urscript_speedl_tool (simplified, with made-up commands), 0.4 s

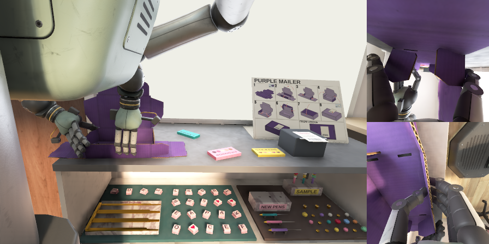R -173 273 595, -10 99 7, 4 7 -100, 0, tips 0 -7 144, 23 6 146, 0 7 146, -23 9 147. L -299 267 658, 83 56 3, -4 0 100, 126, tips 0 85 139, 23 -97 134, 0 -100 131, -23 -96 132. Base. Camera 1029, 1 28 96, 100 -4 0

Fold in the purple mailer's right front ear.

right: speedl(in_tool([0.000, 0.000, 0.000, 0.00, 0.00, 0.00]), a=5)
right: rq_move(255)
right: set_thumb([0.000, 0.000, 0.000])
right: set_index([0.000, 0.003, 0.002])
right: set_middle([0.000, 0.000, 0.000])
right: set_ring([0.000, -0.004, -0.002])
left: speedl(in_tool([0.012, 0.000, 0.008, -0.03, 0.01, 0.04]), a=5)
left: rq_move(0)
left: set_thumb([0.000, 0.009, -0.006])
left: set_index([0.000, 0.026, 0.018])
left: set_middle([0.000, 0.000, 0.000])
left: set_ring([0.000, 0.022, 0.017])
set_base([0.000, 0.000, 0.000])
